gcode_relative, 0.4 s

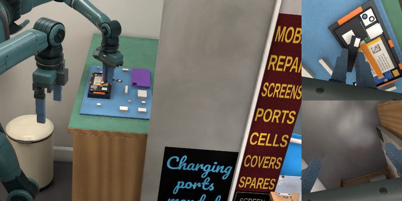R 362 -205 262, 0 0 -100, 0 100 0, 110. L 384 383 67, 0 0 -100, -83 56 0, 15. Base. Camera 729 -1193 880, -9 87 -48, 98 16 10

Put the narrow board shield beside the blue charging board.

T2 G91 G1 X-36.1 Y78.7 Z-2.0 A-0.2 B-0.1 C-37.0 S10.0
